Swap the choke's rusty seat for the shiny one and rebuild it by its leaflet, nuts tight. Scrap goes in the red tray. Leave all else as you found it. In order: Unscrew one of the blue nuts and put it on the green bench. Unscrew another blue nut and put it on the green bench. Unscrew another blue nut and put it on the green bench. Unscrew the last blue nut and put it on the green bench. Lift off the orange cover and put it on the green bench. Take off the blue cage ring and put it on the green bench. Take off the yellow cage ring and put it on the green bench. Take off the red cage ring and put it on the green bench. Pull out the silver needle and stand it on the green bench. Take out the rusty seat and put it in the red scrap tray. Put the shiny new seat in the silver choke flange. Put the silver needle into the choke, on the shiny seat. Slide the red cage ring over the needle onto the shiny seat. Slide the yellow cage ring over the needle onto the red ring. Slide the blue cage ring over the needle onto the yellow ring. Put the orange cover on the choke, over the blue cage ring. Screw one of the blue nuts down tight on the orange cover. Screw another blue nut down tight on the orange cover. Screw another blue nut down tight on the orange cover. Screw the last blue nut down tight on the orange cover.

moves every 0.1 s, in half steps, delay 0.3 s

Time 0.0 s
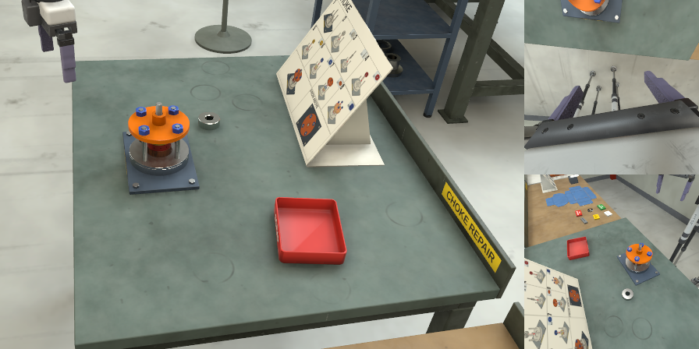C540 R414653498500600500552500415110e374631571

hold
R500496500
R500484500e500484500
R500466500e500466500
R499452499e500454500
R499446499e500452497
R500452500e500454497
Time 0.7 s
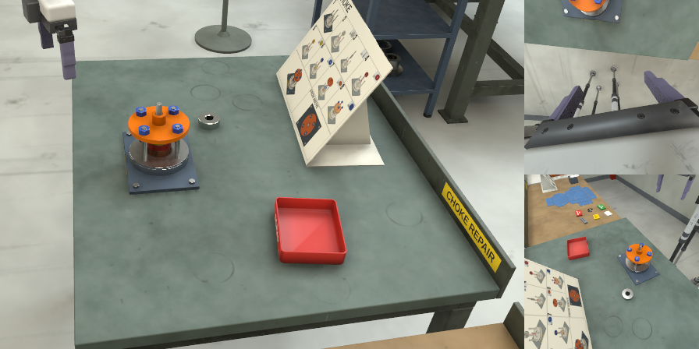C540 R414651498500600500552500415110e374630571

R501456501e500458500
R501460501e500458500
R500458500e500458500
R500460500e500458500
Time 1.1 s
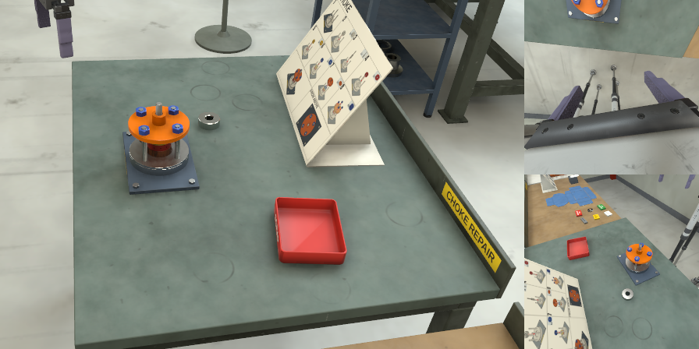C540 R414640498500600500552500415110e374620571

R500468500e500462503
R500484500e501476504
hold
hold
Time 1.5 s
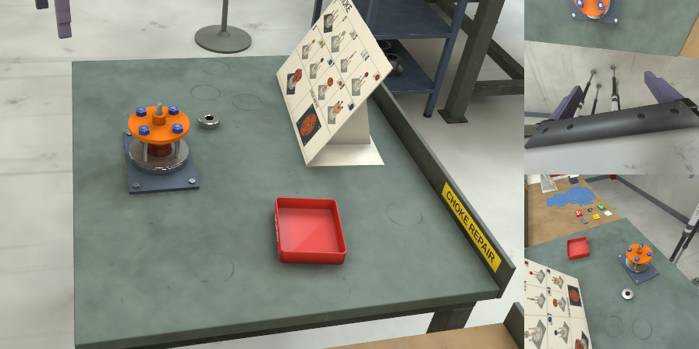C540 R414631498500600500552500415110e374611571

hold
hold
hold
B507501492
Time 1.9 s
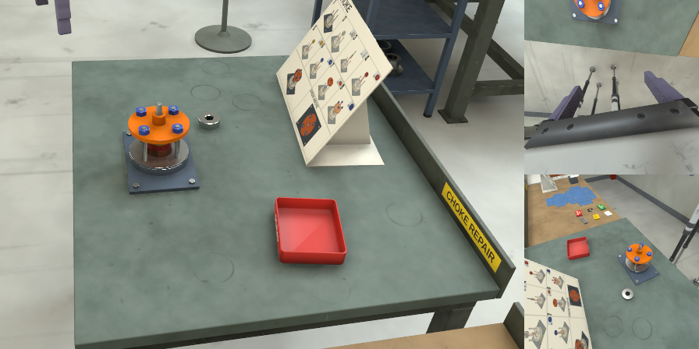C540 R414631498500600500552500415110e374608571

B521503476
B534505461
B538505456
B531504464
B516502482
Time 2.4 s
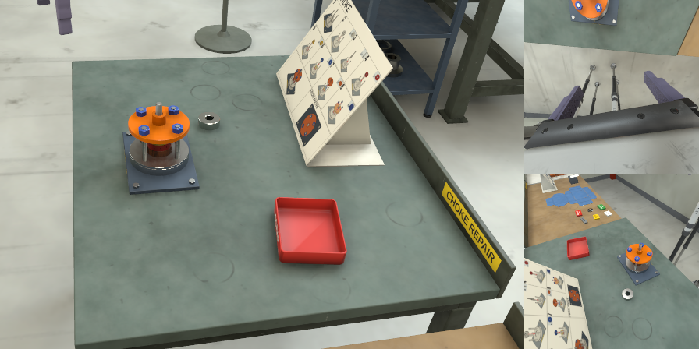C540 R418630495500600500548500412110e385608570

hold
hold
hold
hold
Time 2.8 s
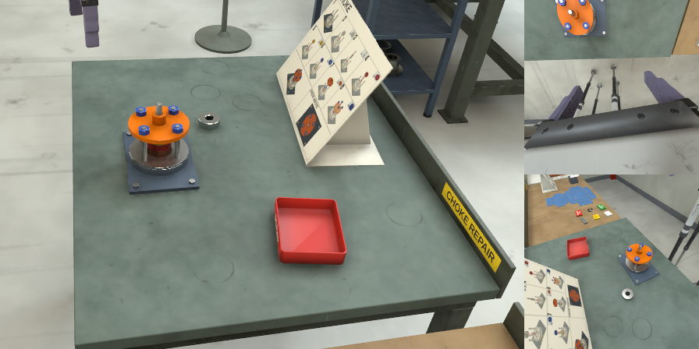C540 R429631490500600500541501409110e398608568

hold
hold
R511488515500504500460
R527482535500510500460
